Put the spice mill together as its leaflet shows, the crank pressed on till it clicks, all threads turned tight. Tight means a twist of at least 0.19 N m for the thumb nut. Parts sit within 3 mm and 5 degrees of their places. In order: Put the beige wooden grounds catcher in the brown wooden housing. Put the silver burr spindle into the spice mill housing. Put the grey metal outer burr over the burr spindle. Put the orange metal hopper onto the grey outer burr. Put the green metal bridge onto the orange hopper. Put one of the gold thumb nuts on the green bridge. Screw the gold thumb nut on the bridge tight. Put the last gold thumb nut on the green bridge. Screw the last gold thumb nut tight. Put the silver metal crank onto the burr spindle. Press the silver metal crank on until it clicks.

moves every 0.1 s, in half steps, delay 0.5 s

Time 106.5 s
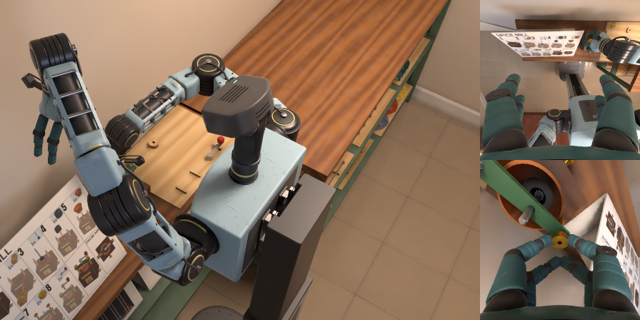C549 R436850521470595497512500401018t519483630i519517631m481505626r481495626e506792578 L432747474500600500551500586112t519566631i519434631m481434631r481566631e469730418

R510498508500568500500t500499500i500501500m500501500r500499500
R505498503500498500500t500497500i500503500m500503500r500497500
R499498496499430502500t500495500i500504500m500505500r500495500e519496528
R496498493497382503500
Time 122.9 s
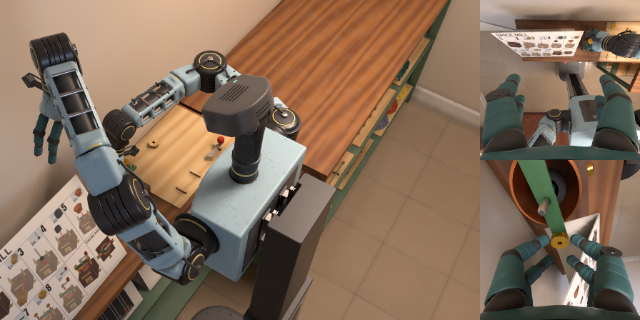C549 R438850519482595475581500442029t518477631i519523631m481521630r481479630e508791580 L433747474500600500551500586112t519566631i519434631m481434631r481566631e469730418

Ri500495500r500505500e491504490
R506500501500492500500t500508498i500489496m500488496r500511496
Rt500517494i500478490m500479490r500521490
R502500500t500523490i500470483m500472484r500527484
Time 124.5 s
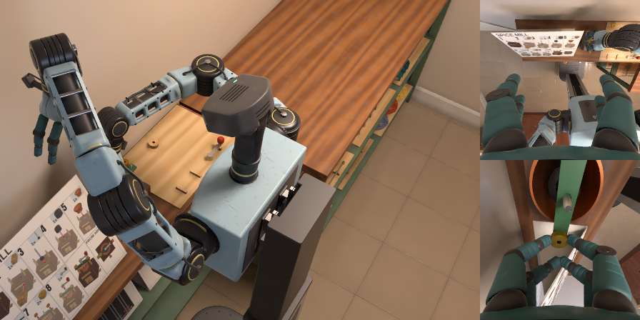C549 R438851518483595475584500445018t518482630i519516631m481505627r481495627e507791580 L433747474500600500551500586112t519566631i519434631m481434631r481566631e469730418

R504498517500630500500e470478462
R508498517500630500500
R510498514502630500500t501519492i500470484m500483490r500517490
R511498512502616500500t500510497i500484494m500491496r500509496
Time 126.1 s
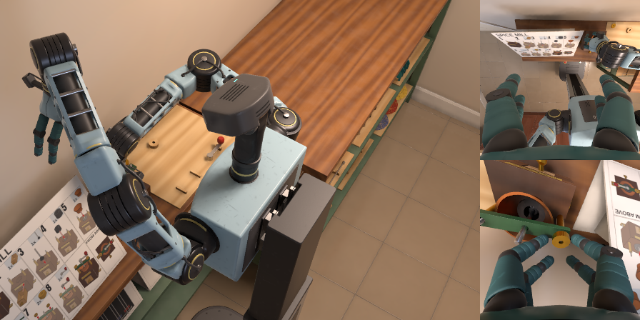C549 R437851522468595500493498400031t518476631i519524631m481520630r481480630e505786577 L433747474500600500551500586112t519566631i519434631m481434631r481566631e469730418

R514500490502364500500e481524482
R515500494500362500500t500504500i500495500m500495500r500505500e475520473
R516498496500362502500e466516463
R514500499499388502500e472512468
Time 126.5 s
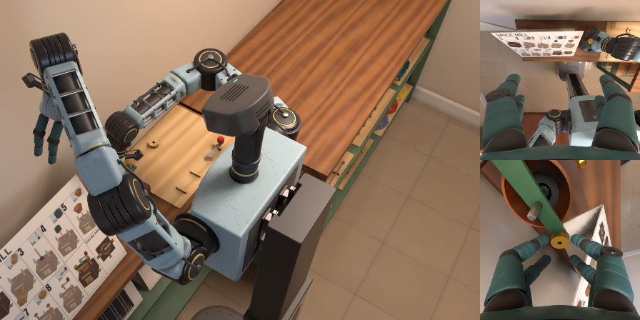C549 R438850519477595479568500427031t518477630i519524631m481523631r481477631e508790580 L433747474500600500551500586112t519566631i519434631m481434631r481566631e469730418

R510498500500432502500t500499500i500495500m500495500r500505500e482506478
R508498500500472500500i500495500m500495500r500504500
Ri500499500m500498500r500501500
Rt500508498i500489496m500490496r500510496
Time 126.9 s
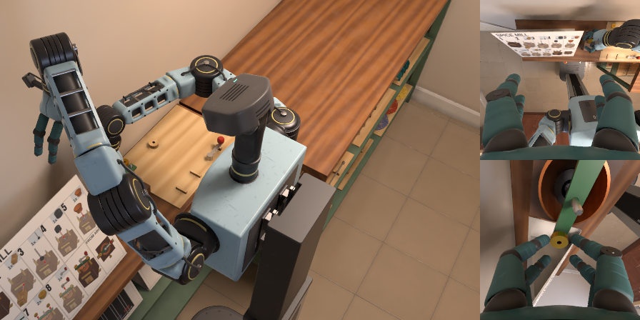C549 R440851518500595469600500500025t518479631i519521631m481521631r481480631e504793576 L433747474500600500551500586112t519566631i519434631m481434631r481566631e469730418

Rt500514496i500482492m500483492r500517492
R498500500500524500500t500517494i500478490m500480490r500521490
R494500499500564500500t500516494i500477489m500484492r500516492
R492498502500602500500e527486533
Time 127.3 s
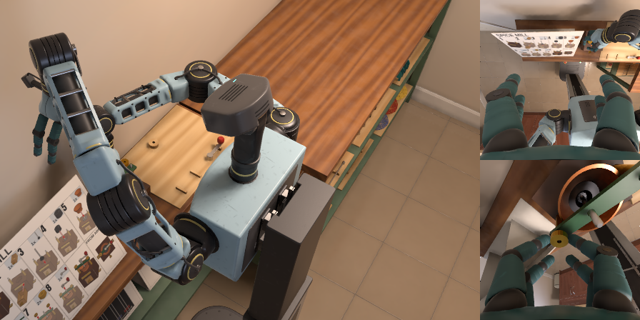C549 R442850518509595470596500530023t518478631i519518631m481516631r481484631e502794574 L433747474500600500551500586112t519566631i519434631m481434631r481566631e469730418

R490498502500622502500t500516494i500475487m500487493r500513493
R489498507500628500500t500518493i500472485m500484491r500516491
R492498508500630500500t500519492i500471484m500483490r500517490
R492498510498630500500e508470506
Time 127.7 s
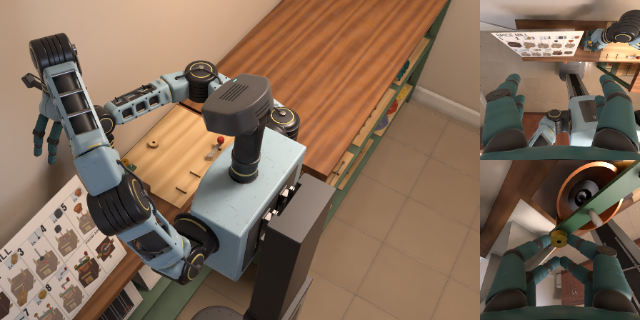C549 R441851517505595470599500516019t518481630i519516630m481506626r481494626e503794575 L432747474500600500551500586112t519566631i519434631m481434631r481566631e469730418

R495498512500630500500e499464496
R498498515500628500500
R500498516500628500500
R502498516500630500500
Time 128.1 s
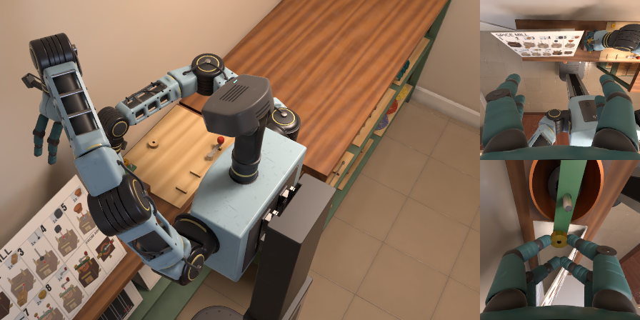C549 R438851518483595475584500445018t518482630i519516630m481505626r481495626e507791580 L433747474500600500551500586112t519566631i519434631m481434631r481566631e469730418

R506498517500630500500e470482462
R508498517502630500500
R510498516502630500500
R512498514502616500500t500509497i500484494m500491496r500509496
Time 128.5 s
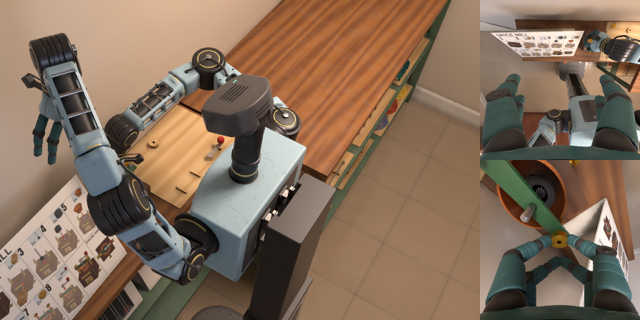C549 R436851520470595493522500402018t518482630i519516630m481505626r481495626e506786578 L432747474500600500551500586112t519566631i519434631m481434631r481566631e469730418

R513498509502592501500t500499500i500499500m500501500r500499500
R509498504500534502500t500497500i500502500m500502500r500498500
R502498500500462502500t500495500i500503500m500504500r500496500e510496514
R497498495499402502500
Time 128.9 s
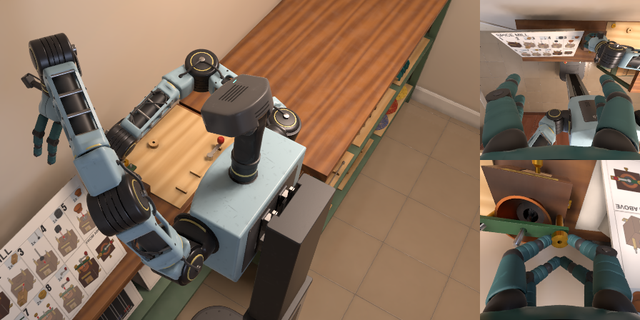C549 R437851523474595516447500415018t518482630i519517630m481505626r481495626e501783571 L432747474500600500551500586112t519566631i519434631m481434631r481566631e469730418

R496496491499372502500t500498500
R499496488497364505500t500501500i500501499e542508554
R501496487499364504500t500502500e538512546
R503498487501364504500e534514539
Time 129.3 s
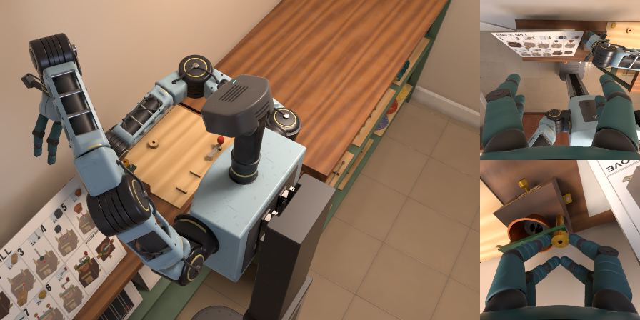C549 R438851524479595523425499434024t518480630i519520631m481508627r481492627e499784568 L432747474500600500551500586112t519566631i519434631m481434631r481566631e469730418

R505500486502364501500t500500501i500501500m500508502r500492502e520520524
R507502486504364501500t500498501m500511503r500489503
R509500487504364501500i500501501m500511504r500489504
R512500489502364501500i500501501m500508503r500492503
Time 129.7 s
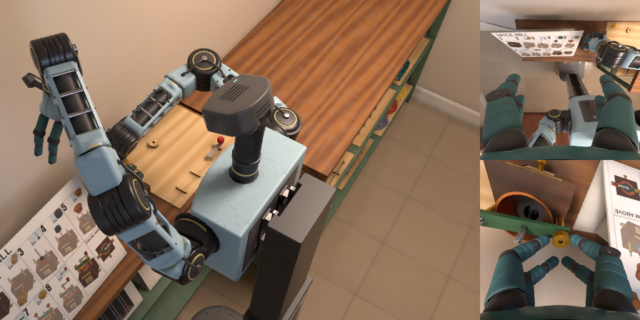C549 R437850522468595500493498400027t518479630i519522630m481510627r481490627e505785577 L433747474500600500551500586112t519566631i519434631m481434631r481566631e469730418

R515498492502362500500
R517500494500362500500t501504500i500496500m500497500r500503500e475522475
R517500496500362500500i500495500m500495500r500504500e469516464
R514500499498388500500t500504500i500495500r500505500e471510466
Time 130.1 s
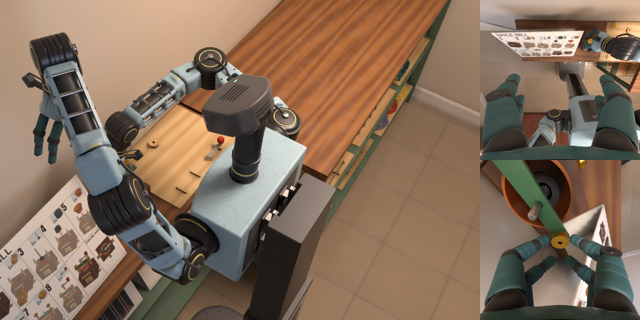C549 R438851519477595479568500426028t518478631i519522630m481518629r481482629e508788580 L433747474500600500551500586112t519566631i519434631m481434631r481566631e469730418

R510498500500432500500t500499500i500495500m500496500r500504500
Rt500501500i500499500m500499500r500501500
Rt500508498i500487496m500488496r500511496
Rt500517493i500477489m500478489r500522489
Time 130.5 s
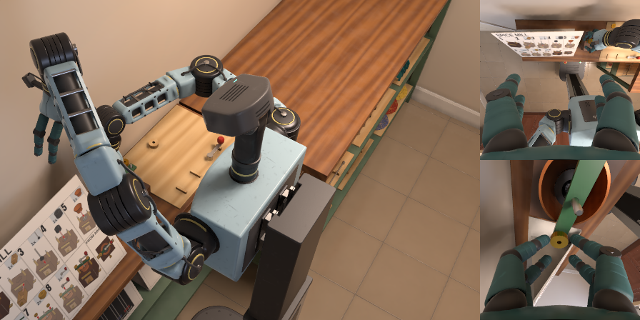C549 R440851518500595469600500500025t519479631i519521631m481520631r481480631e504793576 L433747474500600500551500586112t519566631i519434631m481434631r481566631e469730418

Rt500522490i500470483m500472484r500528484
R500498500500524502500i500471484m500480488r500521488
R496498501500564502500t500522491i500470484m500482490r500518490
R492498502500602502500t500521491
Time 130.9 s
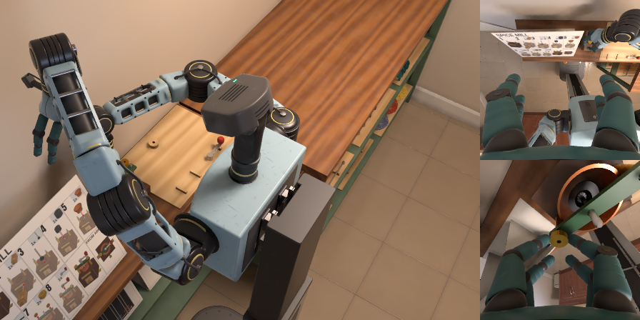C549 R441851518510595471596500530022t519480631i519518631m481515630r481484630e502794574 L433747474500600500551500586112t519566631i519434631m481434631r481566631e469730418

R490498502500622500500e528480530
R491498504498628500500e522472523
R492498508498630500500e514468513
R492498510498630500500e510468508
